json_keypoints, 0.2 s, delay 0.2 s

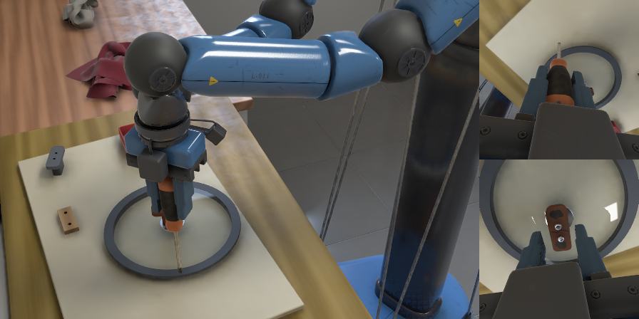R 519 -173 96, 0 0 -100, -56 -83 0, 39. L 606 -40 218, 0 0 -100, 40 -92 0, 29. Base. Camera 972 492 801, -54 -57 -62, -72 69 -1
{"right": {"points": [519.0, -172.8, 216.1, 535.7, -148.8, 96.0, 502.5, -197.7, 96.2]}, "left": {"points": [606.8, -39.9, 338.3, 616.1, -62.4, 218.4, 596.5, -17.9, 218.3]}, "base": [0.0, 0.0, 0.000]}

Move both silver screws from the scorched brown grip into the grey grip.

{"right": {"points": [518.7, -172.0, 203.4, 528.6, -155.4, 83.4, 507.3, -188.1, 83.4]}, "left": {"points": [606.8, -39.9, 338.8, 614.3, -58.2, 218.8, 598.4, -22.1, 218.8]}}
